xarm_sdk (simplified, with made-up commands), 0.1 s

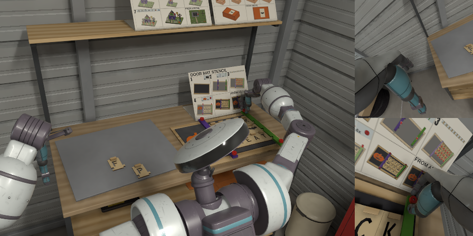R 878 -755 50, -1 -1 -100, 98 -21 -1, 31, tips 22 32 153, 30 83 154, 6 84 155. L 455 476 303, 0 1 -100, -97 -26 0, 119, tips 21 14 152, 30 -130 154, 6 -130 154. Base. Camera -449 439 1021, 75 -40 -53, -44 -90 6
right.set_servo_cartesian([878.3, -755.2, 50.2, -179.6, 0.7, 77.8])
right.set_gripper_position(224)
right.move_thumb(21.6, 31.7, 152.8)
right.move_index(29.9, 83.4, 154.4)
right.move_middle(5.7, 83.5, 154.6)
left.set_servo_cartesian([454.9, 476.2, 303.1, -179.9, 0.4, -75.1])
left.set_gripper_position(850)
left.move_thumb(21.4, 13.5, 151.9)
left.move_index(29.9, -129.6, 153.6)
left.move_middle(5.8, -130.1, 154.5)
base.move(0.0, 0.0, 0.0)

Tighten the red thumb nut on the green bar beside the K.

right.set_servo_cartesian([878.4, -754.9, 49.4, -179.9, 0.4, 94.2])
right.set_gripper_position(228)
right.move_thumb(21.1, 31.5, 152.8)
right.move_index(30.2, 83.5, 154.4)
right.move_middle(5.7, 82.9, 153.8)
left.set_servo_cartesian([455.0, 476.0, 303.3, -179.9, 0.5, -75.1])
